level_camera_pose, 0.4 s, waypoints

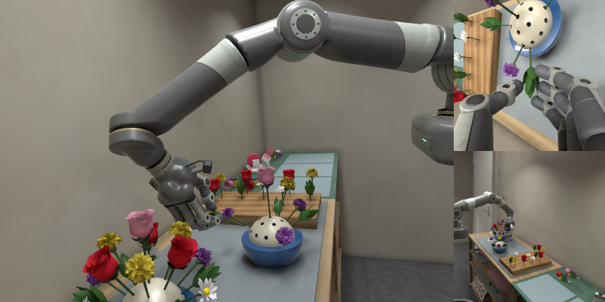R -72 271 744, 44 79 42, -21 55 -81, 23, tips 0 -22 175, 30 17 177, 0 25 179, -30 15 176. Base. Camera 426, -1 16 99, 100 9 0
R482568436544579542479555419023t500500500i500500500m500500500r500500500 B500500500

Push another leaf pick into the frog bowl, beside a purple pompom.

R483570436544579542479555419009t500508497i500498499m500488496
